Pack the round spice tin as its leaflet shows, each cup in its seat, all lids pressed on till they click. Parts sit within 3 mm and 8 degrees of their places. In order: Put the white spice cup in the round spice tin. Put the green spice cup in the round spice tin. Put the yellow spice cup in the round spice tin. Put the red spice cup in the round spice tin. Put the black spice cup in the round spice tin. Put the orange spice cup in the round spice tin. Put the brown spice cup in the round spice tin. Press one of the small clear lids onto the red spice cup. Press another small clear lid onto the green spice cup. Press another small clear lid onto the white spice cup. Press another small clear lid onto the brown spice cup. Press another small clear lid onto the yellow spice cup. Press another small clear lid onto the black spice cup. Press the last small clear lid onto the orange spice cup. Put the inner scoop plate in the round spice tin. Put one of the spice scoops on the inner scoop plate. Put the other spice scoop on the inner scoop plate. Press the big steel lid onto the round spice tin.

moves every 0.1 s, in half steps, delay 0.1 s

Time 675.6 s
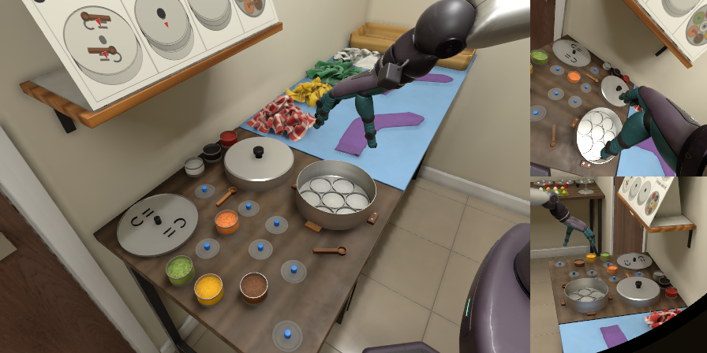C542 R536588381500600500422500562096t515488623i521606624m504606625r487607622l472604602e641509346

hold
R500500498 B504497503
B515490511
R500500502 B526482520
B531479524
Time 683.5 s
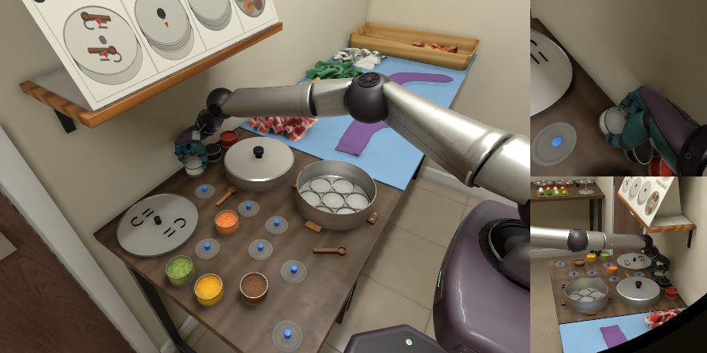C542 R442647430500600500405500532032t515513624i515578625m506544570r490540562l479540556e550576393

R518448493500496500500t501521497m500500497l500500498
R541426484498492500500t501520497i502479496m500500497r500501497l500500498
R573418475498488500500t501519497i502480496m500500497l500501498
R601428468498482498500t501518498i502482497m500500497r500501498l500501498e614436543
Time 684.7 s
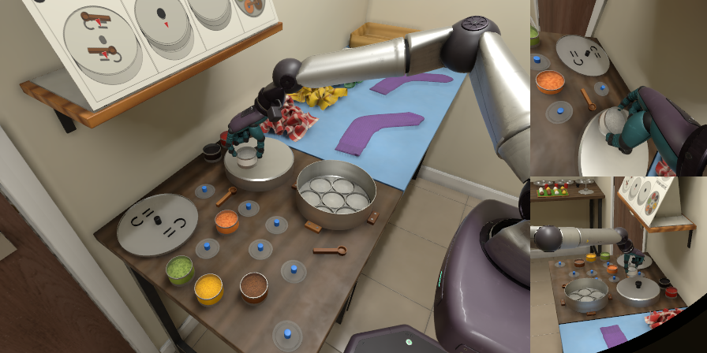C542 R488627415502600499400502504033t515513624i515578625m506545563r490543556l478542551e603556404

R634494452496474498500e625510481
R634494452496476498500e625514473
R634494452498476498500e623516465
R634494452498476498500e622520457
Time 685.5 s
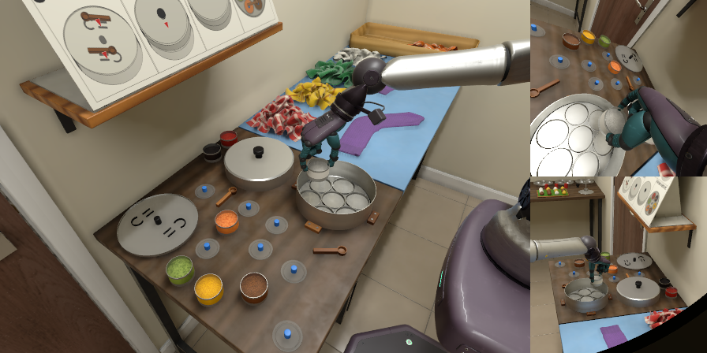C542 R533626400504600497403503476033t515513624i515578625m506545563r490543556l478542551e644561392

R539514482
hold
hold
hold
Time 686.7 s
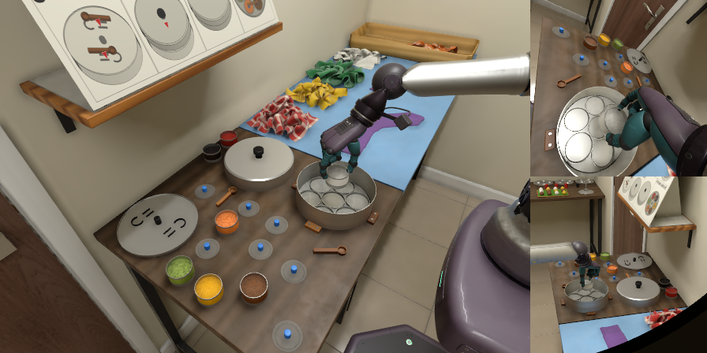C542 R540629398504600497404503472033t515513624i515578625m506545563r490543556l478542551e648563389

R502564500498500504500
R502568498e502544504
R502562498
R500550498
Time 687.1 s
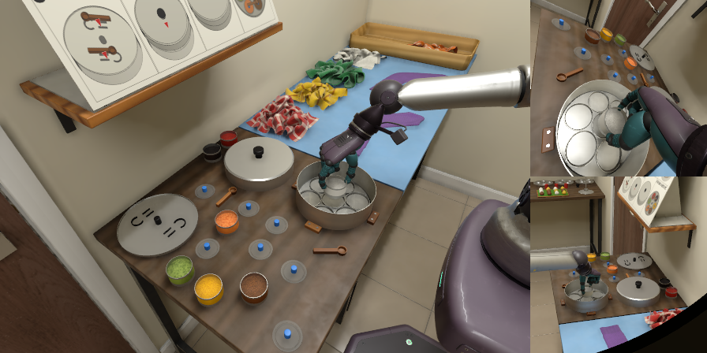C542 R540639398502600495404501472033t515513624i515578625m506545563r490543556l478542551e648568390

R500536498
R500524498
hold
hold
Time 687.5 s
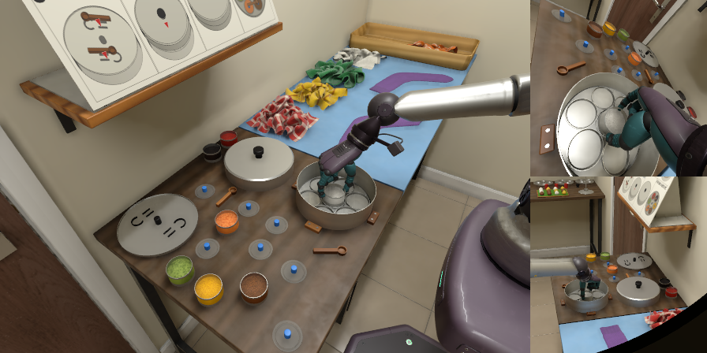C542 R540646398502600495404500472033t515513624i515578625m506545563r490543556l478542551e648573391

R500502500
hold
Rt498517498
hold
Rt499509499i501492499
R500500500t501500500i500500501
R500498500t500498500i500502500
Rt500496500i500504500
R500488498t500496500i500504500
R500472498t500497500i500503500
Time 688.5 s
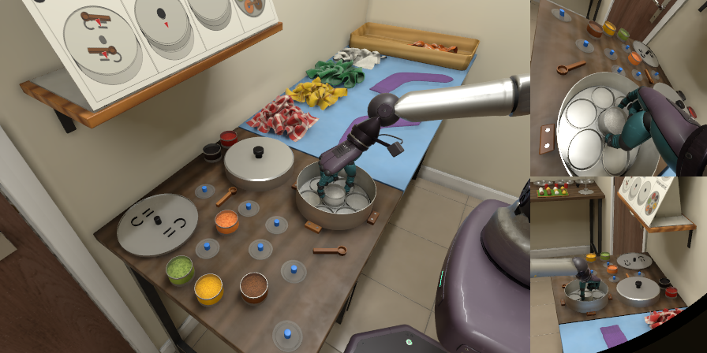C542 R540646398502600496404500472037t516510624i515581625m506545563r490543556l478542551e648572391

R496450494t500497500i500505500m500499505r500498504l501498503e500478498
R488430491m500499506l500499503e494470500
R467426477m500500507r500498507l501498505
R438436461m500500506r500500504
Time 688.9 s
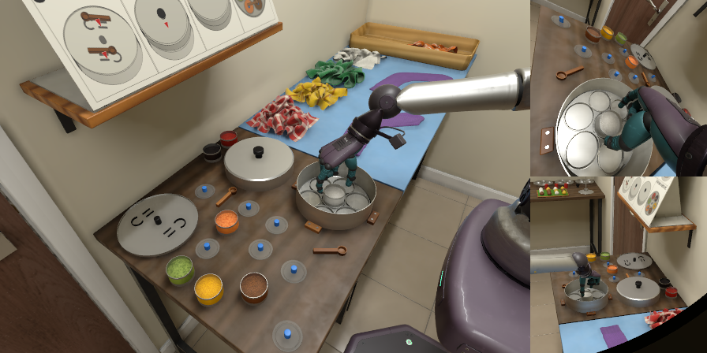C542 R539639397502600496404501472043t516506624i515586625m506544567r490541559l478540553e648569391

R412456446m500500505r500500504l500500502
R395476437502500500500l500500502e406460546
R387492431m500500502r500500502
R385502429502500502500r500500502l501499503
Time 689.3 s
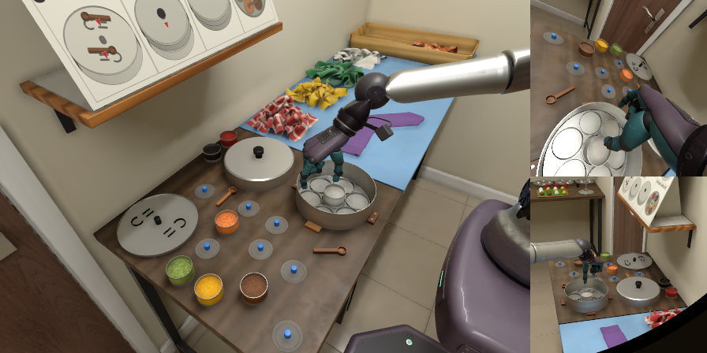C542 R526630390502600496404501472045t516506624i515587625m506544573r490541564l478540557e637561396

R385508429l501500502
R387510429502500502500r500499501e369470528
R387510429e365476520
R387510429502500502500e360478510
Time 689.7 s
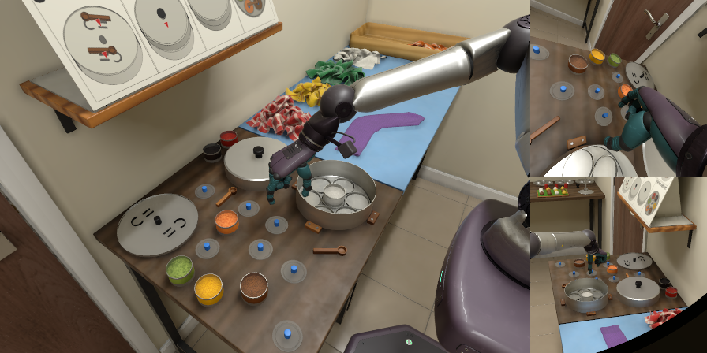C542 R504631376502600497404501472045t516506624i515587625m506544574r490540566l479539560e609554403

R387510429e362480502
R385508429502500504500e362486492
R385510429e363492484
R387508429504500502500e365498476
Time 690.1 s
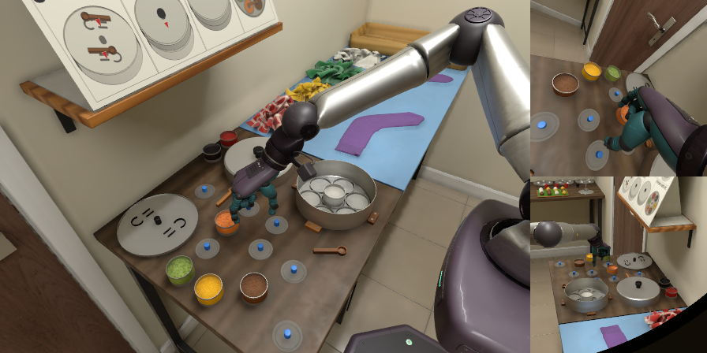C542 R487633366502600497404501472045t516506624i515587625m506544574r490540566l479539560e591552403

R387510429504500502500e369504470
R387508429e372510464
R391510433e382516459
R399508436e394518457
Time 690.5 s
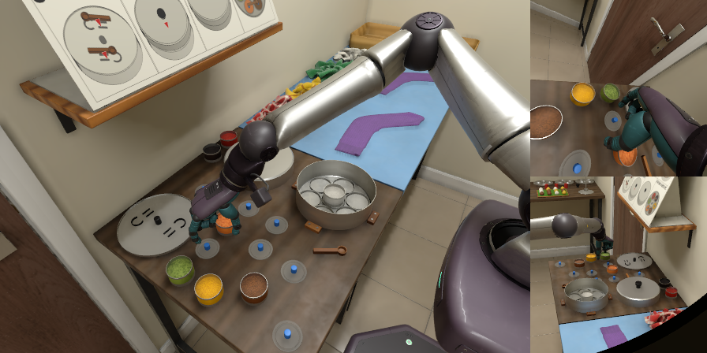C542 R464635352501600499404501471045t516506624i515587625m506544574r490540566l479539560e563553397

R418508448502500502500e416520462
R442504462
R465502480
hold
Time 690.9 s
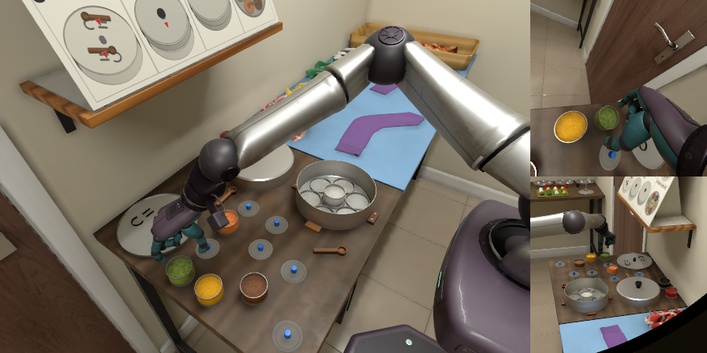C542 R450637344501600500404501471045t516506624i515587625m506544574r490540566l479539560e551555391

R496498496
R502498498
hold
hold
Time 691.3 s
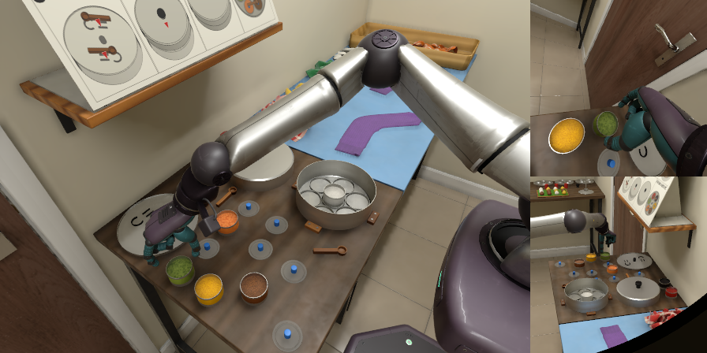C542 R449637343501600500404501471045t516506624i515587625m506544574r490540566l479539560e550555390

hold
hold
hold
R504498502
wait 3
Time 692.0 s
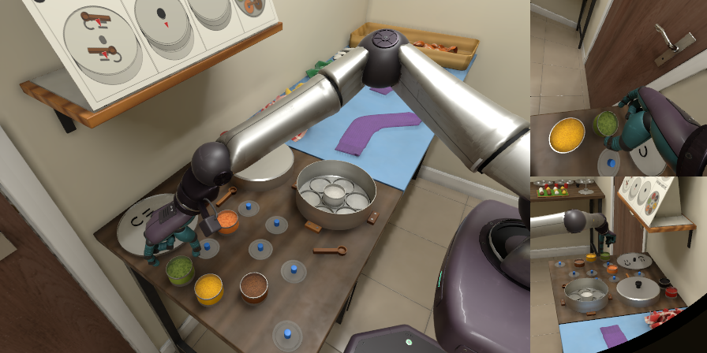C542 R449637343500600500404500471045t516506624i515587625m506544574r490540566l479539560e550555390

R502514500
R502530498
R502544498
R504546498t499506500i500495500
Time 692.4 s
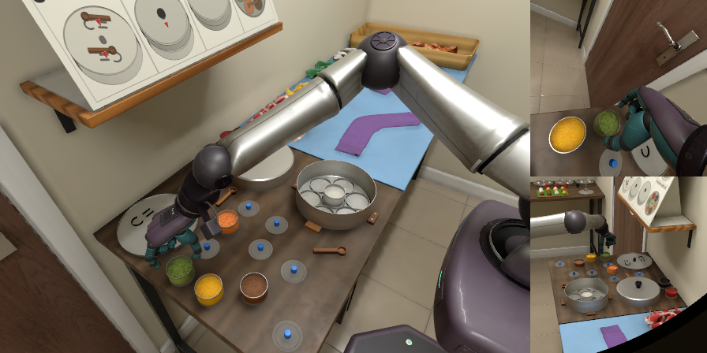C542 R449640343501600500404500471045t516506624i515587625m506544574r490540566l479539560e550556390

R504538500t499511500e492522500
R504526500i500495500e496520502
Rt500503500i500495500
R502504500i501496500
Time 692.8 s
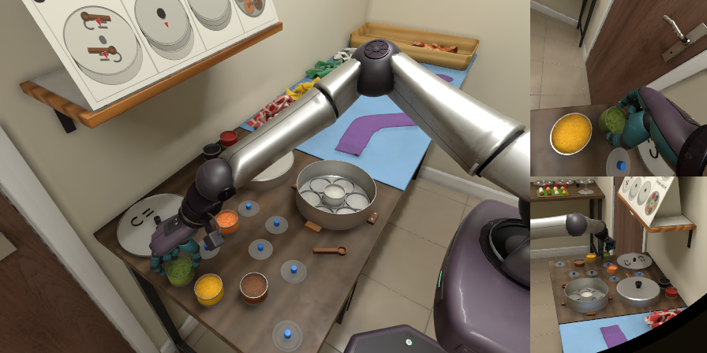C542 R449646343501600500404501471034t515514624i515583625m506544574r490540566l479539560e548560390

Rt501509499i501489499m500500498r500500498l500500498
Rt502518497i502482497m500500497r500500497
Rt502521497i502479497m500500497l501500497
Rt501522496i502477496m500500497r500500497
R504490502t501522496m500500497r500500497l501501497
R506474504500502500500m500500497
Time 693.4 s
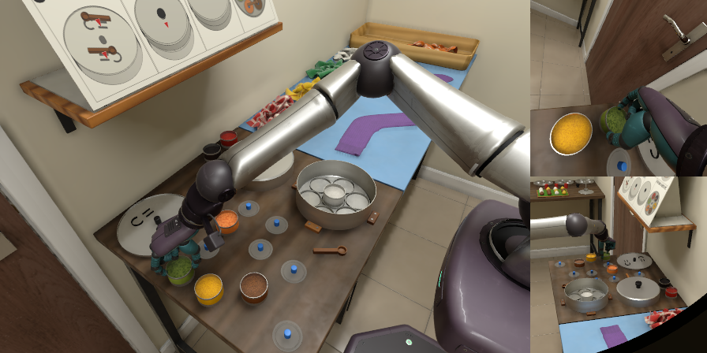C542 R449646343500600500404500471032t515515624i515580625m506544570r490540562l479539556e548560390

R525456513500508500500t501521496i502478496m500500497r500500497l500500498
R553442526500516500500i502479497m500500497l500500498e551438514
R586442540500526500500t501520497i502480497m500500497r500501497l500500498e577424521
R608452551500534500500t501519497m500500497l500501498e593414518
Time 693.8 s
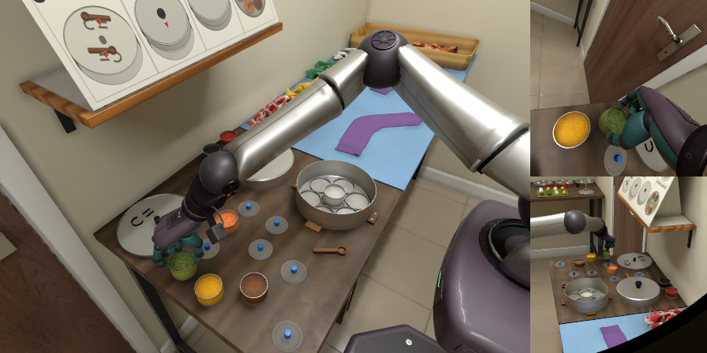C542 R454639346500600500403500477031t515515624i515580625m506544566r490540559l479540553e555551392

R621462559500538500500i502481497r500501498l500501498e603420516
R625470561500538498500t501518497m500501498r500501499e609428511
R625472561500538498500t501517497i502482497r500501499l500501499e613440509
R625472561500538498500i501482497r500501499e614446503
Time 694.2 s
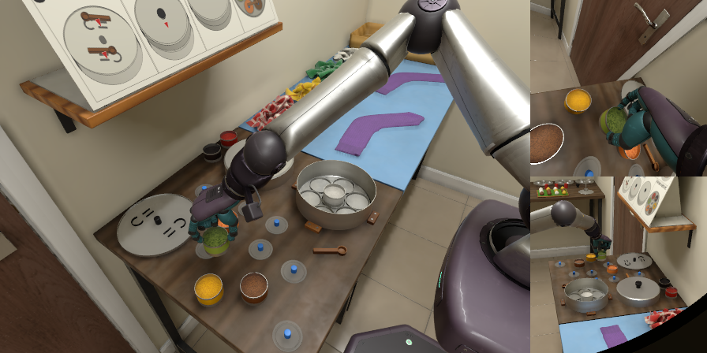C542 R474633356500600500400500499032t515515624i515580625m506545563r490541557l478541551e574538395

R627472561500540498500r500501499e618450497
R627474561500540498500r499501499
R627474561500538498500
R625474561502538498500
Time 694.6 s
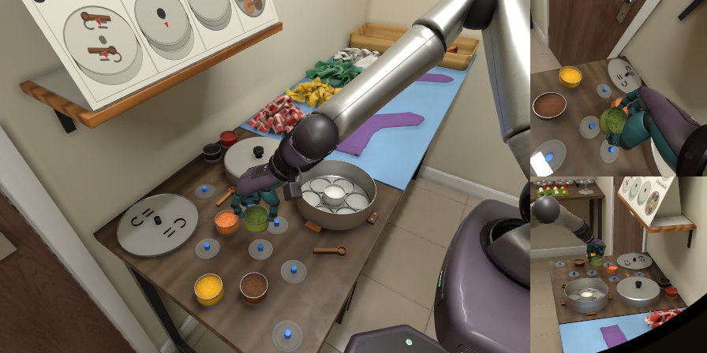C542 R493629365501600500402501519032t515515624i515580625m506545563r490542556l478542551e590531395

R625474561502538498500
R625476561500540498500e620458449
R621486557500538498500
R610502551500534498500
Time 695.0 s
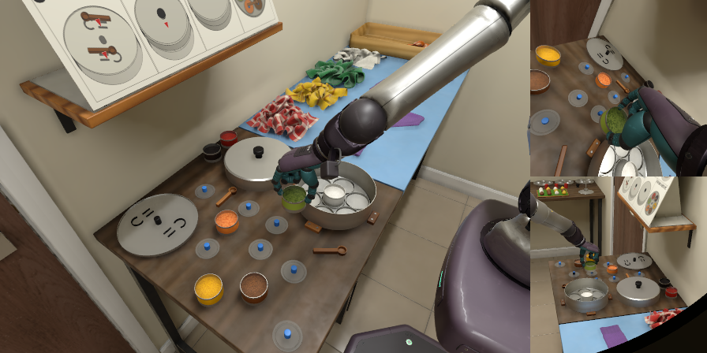C542 R517624377501600500410501544032t515515624i515580625m506545563r489543556l478542551e616522386

R584516538500526498500
R553528524500516498500
R526526511i502483498r500501500
R510518504
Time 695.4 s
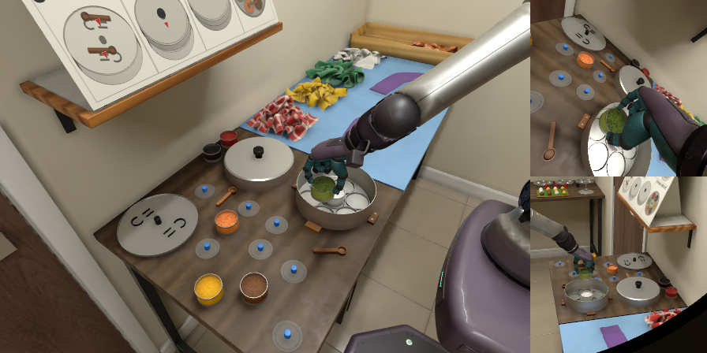C542 R531627384502600499418502557032t515515624i515580625m506545563r489543556l478542551e625523384

hold
hold
hold
hold
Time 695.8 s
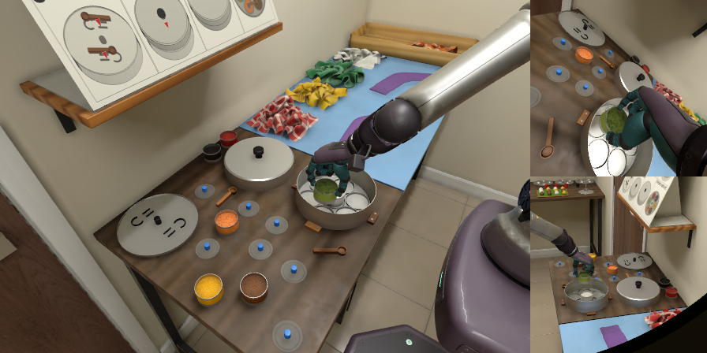C542 R531628384502600499418502557032t515515624i515580626m506545563r490543556l478542551e625524384

hold
R500498498
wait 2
R500520496502502502500
R500544496
R500564494502500502500
R500570496
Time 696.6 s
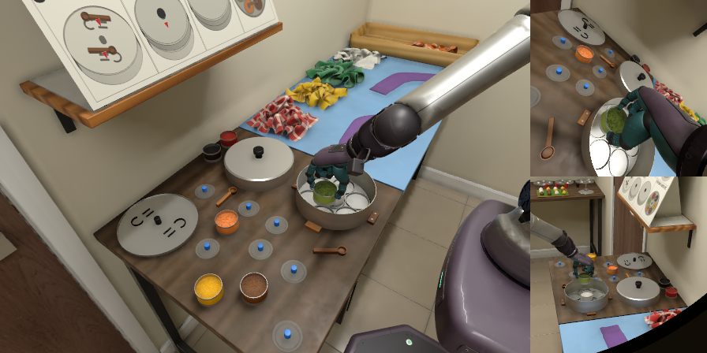C542 R531631384502600500418501558032t515515624i515580626m506545563r490543556l478542551e625528387

R500562498
R502550498
R502534498
R502524498
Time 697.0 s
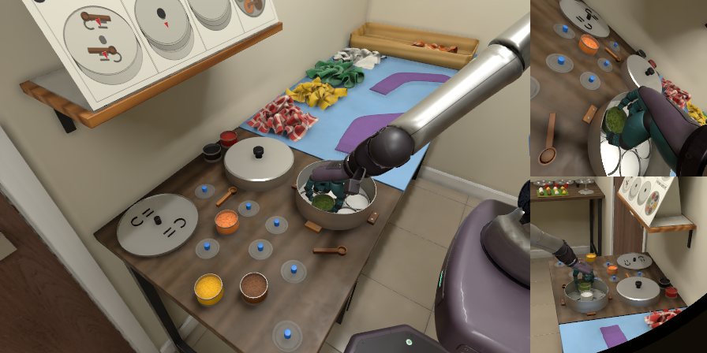C542 R531642384501600500418501557032t515515624i515580626m506545563r490543556l478542551e624541395

R500512498
hold
hold
Rt500513498i501486498
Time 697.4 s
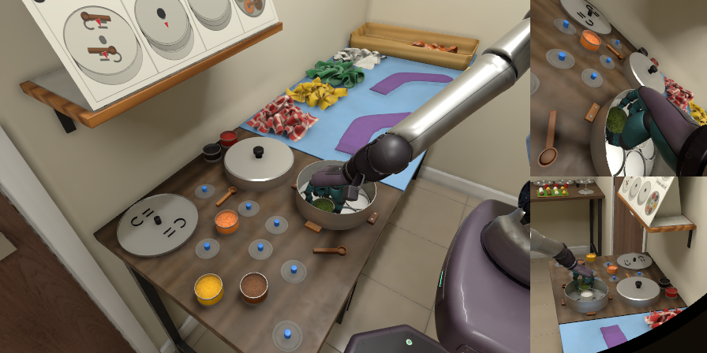C542 R531645384501600501418500557032t515515624i515580625m506545563r490543556l478542551e624545397

R500500498t500504500i500495500
R500498498t500499500i500501500
R502494498t500497500i500504500
R502482498t500496500i500505500
R502464498t500499500i500501500
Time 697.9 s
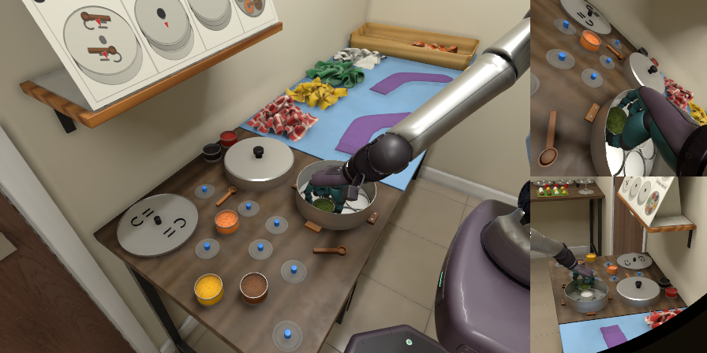C542 R531644384501600501418501557038t515511624i515583626m506545563r490543556l478542551e624544396

R500434498t500495500i500504500m500499503r500498502l500499502
R498412496m500500506r500497504l501498503
R487410489500498500500m500500506r500498507l501498506
R471426475500492500500m500500506l500500504
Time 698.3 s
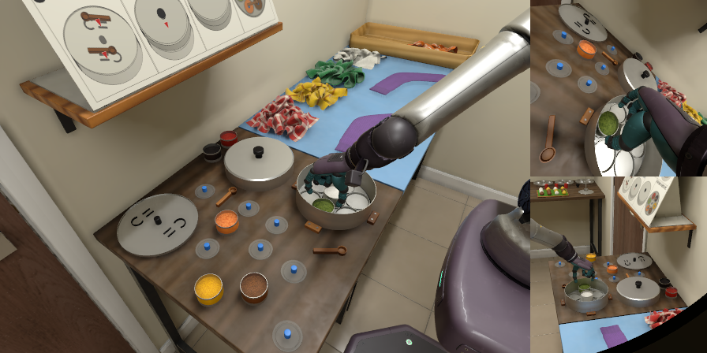C542 R531632383501600501418500557044t515507624i515587626m506545568r490540560l478540554e624529388

R444456454500486500500m500499505r500499503l500500503
R421480437500480500500m500499504r500500502l500500502
R407500424500478500500r500500502
R400510420498476500500r500500502
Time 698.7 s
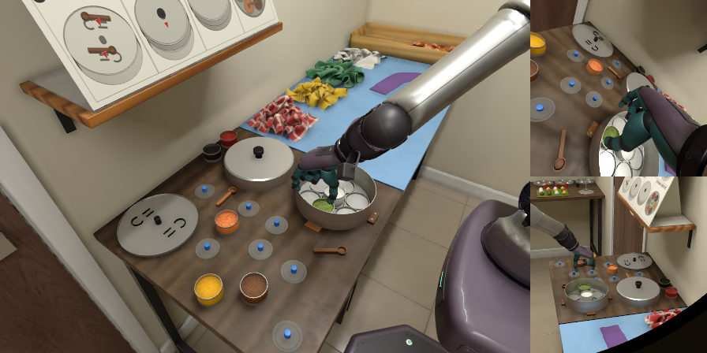C542 R521626376501600501413501550044t515506624i515587626m506543573r490540564l478540558e617524387

R398516418498476502500m500500501r500500502l501500501
R400518416498474502500
R400518416500476502500
R400518418500476502500l500499501e376544511
